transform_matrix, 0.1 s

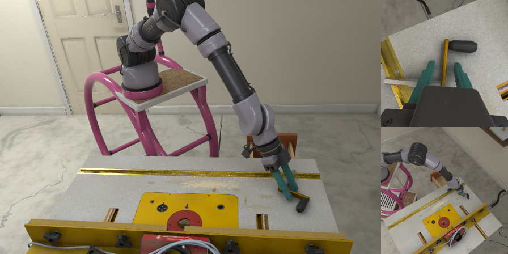R 977 -50 909, 48 14 -87, 27 -96 0, 34. Camera 1370 -670 1587, -69 49 -53, 61 79 -8
matrix: 0.835 0.270 0.480 0.977 0.233 -0.963 0.138 -0.050 0.499 -0.003 -0.866 0.909; gripper: 0.034

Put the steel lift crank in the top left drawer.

matrix: 0.834 0.270 0.481 0.977 0.233 -0.963 0.137 -0.050 0.500 -0.003 -0.866 0.909; gripper: 0.000
